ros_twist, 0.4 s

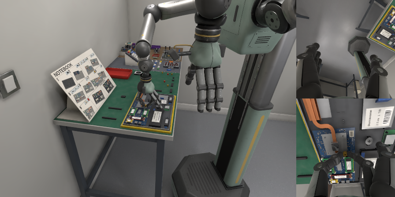R 479 -77 42, 0 1 -100, -94 35 0, 7, tips 0 -15 145, 23 82 143, 0 10 147, -23 91 139. L 397 362 359, 0 0 -100, 1 -100 0, 126, tips 0 76 145, 23 -74 147, 0 -74 147, -23 -74 147. Base. Camera 615 798 620, -14 -84 -52, -99 17 0

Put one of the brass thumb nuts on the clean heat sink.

right_twist: {linear: {x: -0.001, y: 0.000, z: -0.006}, angular: {x: 0.00, y: 0.00, z: 0.00}}
right_gripper: {position: 0.011}
right_thumb: {thumb_x: 0.000, thumb_y: -0.021, thumb_z: 0.006}
right_index: {index_x: 0.000, index_y: 0.000, index_z: 0.000}
right_middle: {middle_x: 0.000, middle_y: 0.027, middle_z: 0.010}
right_ring: {ring_x: 0.000, ring_y: 0.000, ring_z: 0.000}
left_twist: {linear: {x: 0.000, y: 0.000, z: 0.000}, angular: {x: 0.00, y: 0.00, z: 0.00}}
left_gripper: {position: 0.126}
left_thumb: {thumb_x: 0.000, thumb_y: 0.000, thumb_z: 0.000}
left_index: {index_x: 0.000, index_y: 0.000, index_z: 0.000}
left_middle: {middle_x: 0.000, middle_y: 0.000, middle_z: 0.000}
left_ring: {ring_x: 0.000, ring_y: 0.000, ring_z: 0.000}
cmd_vel: {linear: {x: 0.000, y: 0.000}, angular: {z: 0.000}}
